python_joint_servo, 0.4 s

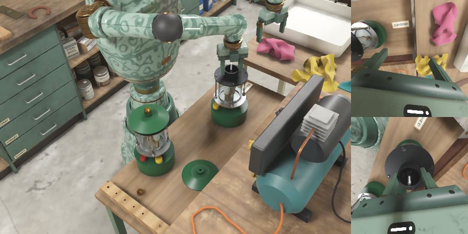R joints 108 -5 -115 82 -94 79 -78, 427 74 256, -1 1 -100, 70 71 0, 56. L joints 109 57 -107 104 127 -100 57, 461 304 309, 1 0 -100, 33 94 0, 110. Torso joints 389. Base. Camera 1049 -919 1209, -48 50 -72, 77 64 -6
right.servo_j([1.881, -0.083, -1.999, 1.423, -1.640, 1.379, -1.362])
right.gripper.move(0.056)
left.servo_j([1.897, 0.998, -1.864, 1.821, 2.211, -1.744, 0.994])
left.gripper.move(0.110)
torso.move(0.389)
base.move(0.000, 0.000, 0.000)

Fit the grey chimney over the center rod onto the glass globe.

right.servo_j([1.883, -0.083, -1.999, 1.422, -1.639, 1.382, -1.365])
right.gripper.move(0.046)
